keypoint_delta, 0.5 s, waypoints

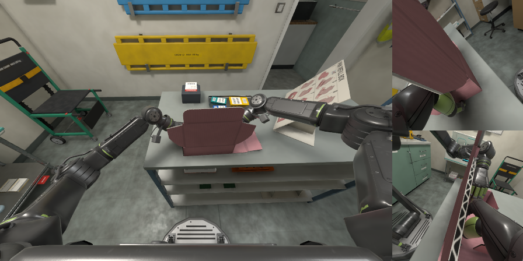R 135 491 342, -8 92 -39, -100 -7 4, 0, tips 0 47 120, 19 41 121, 8 54 126, -10 43 56, -22 42 51. L -46 520 369, 9 100 0, -99 9 -10, 28, tips 15 -24 123, 21 -65 124, 4 -69 124, -12 -70 121, -28 -90 109. Base. Head 0 49. Camera 1386, 0 75 66, 100 0 0

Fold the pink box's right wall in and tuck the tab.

R500501501500501499500500499t518526488i500494497m497483490r500500500l500500500 L484503498548498505511494501t501481496i499510498m500505499r500501500l500502500 B500500500
